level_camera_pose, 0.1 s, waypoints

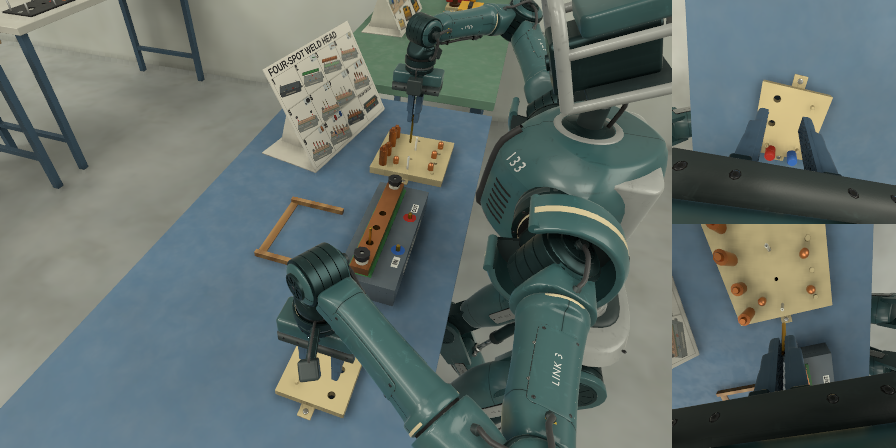R 189 552 995, 0 100 0, 94 0 -35, 5. L -24 614 352, 0 100 -1, -94 0 34, 35. Base. Camera 736, 0 68 74, 100 1 0
R547638499500600500594500465005 L494654338500600499406500534035 B500500500

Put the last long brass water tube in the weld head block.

R538638474501600500594499465000
